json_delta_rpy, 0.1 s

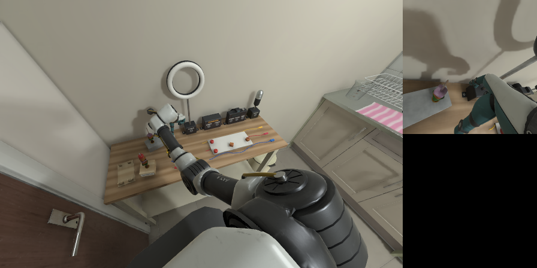R 623 -266 117, 5 5 -100, 67 -74 0, 96, tips 16 -12 123, 23 104 125, 6 105 125, -10 40 66, -21 39 60. Base. Head -36 47. Camera 57 -49 697, 55 -39 -74, -59 -81 0

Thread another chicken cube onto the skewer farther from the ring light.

{"arm": {"position": {"x": -0.9, "y": -0.8, "z": -0.1}, "thumb": {"thumb_x": -0.5, "thumb_y": 5.6, "thumb_z": 0.4}, "index": {"index_x": -0.1, "index_y": -6.8, "index_z": 0.1}, "middle": {"middle_x": 0.2, "middle_y": -5.6, "middle_z": 0.3}}}
